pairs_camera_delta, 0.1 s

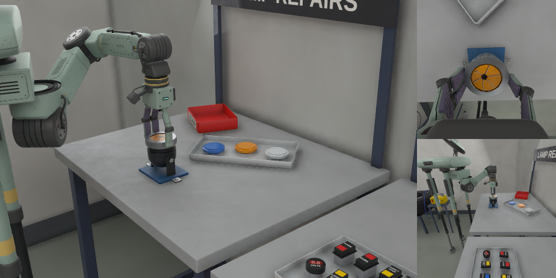R -133 -5 1390, 2 93 37, 57 29 -77, 83. Base. Camera 615, -3 -93 -37

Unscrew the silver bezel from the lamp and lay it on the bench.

position x=+4 y=+0 z=-1 rotation rx=-0.5 ry=-24.8 rz=-10.6 grip=-13 | base forward=+0 left=+0 turn_left=+0.0
